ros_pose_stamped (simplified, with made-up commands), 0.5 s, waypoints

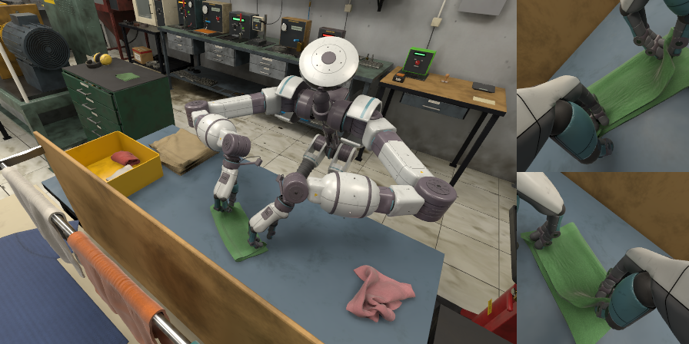R 739 -63 54, -18 -1 -98, 98 7 -18, 2, tips 23 50 151, 30 71 154, 6 73 153. L 765 128 28, -12 5 -99, -89 43 13, 25, tips 21 -35 153, 30 -80 155, 6 -80 154. Base. Camera 1312 462 825, -65 -45 -61, -60 80 5
right_pose: {position: {x: 0.7394, y: -0.0630, z: 0.0539}, orientation: {x: -0.680, y: -0.728, z: 0.062, w: 0.062}}
right_gripper: {position: 0.0019}
right_thumb: {thumb_x: 0.0230, thumb_y: 0.0496, thumb_z: 0.1508}
right_index: {index_x: 0.0302, index_y: 0.0714, index_z: 0.1540}
right_middle: {middle_x: 0.0063, middle_y: 0.0725, middle_z: 0.1531}
left_pose: {position: {x: 0.7650, y: 0.1278, z: 0.0285}, orientation: {x: 0.529, y: -0.846, z: -0.052, w: 0.036}}
left_gripper: {position: 0.0246}
left_thumb: {thumb_x: 0.0211, thumb_y: -0.0353, thumb_z: 0.1529}
left_index: {index_x: 0.0301, index_y: -0.0803, index_z: 0.1548}
left_middle: {middle_x: 0.0061, middle_y: -0.0804, middle_z: 0.1544}
base: {forward: 0.0000, left: 0.0000, turn_left: 0.000}

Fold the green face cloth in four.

right_pose: {position: {x: 0.7325, y: -0.0631, z: 0.0308}, orientation: {x: -0.681, y: -0.726, z: 0.065, w: 0.063}}
right_gripper: {position: 0.0001}
right_thumb: {thumb_x: 0.0243, thumb_y: 0.0699, thumb_z: 0.1423}
right_index: {index_x: 0.0293, index_y: 0.0537, index_z: 0.1470}
right_middle: {middle_x: 0.0063, middle_y: 0.0660, middle_z: 0.1501}
left_pose: {position: {x: 0.7647, y: 0.1275, z: 0.0268}, orientation: {x: 0.529, y: -0.846, z: -0.053, w: 0.037}}
left_gripper: {position: 0.0260}
left_thumb: {thumb_x: 0.0212, thumb_y: -0.0352, thumb_z: 0.1529}
left_index: {index_x: 0.0290, index_y: -0.0816, index_z: 0.1546}
left_middle: {middle_x: 0.0063, middle_y: -0.0806, middle_z: 0.1545}
base: {forward: 0.0000, left: -0.0001, turn_left: 0.000}
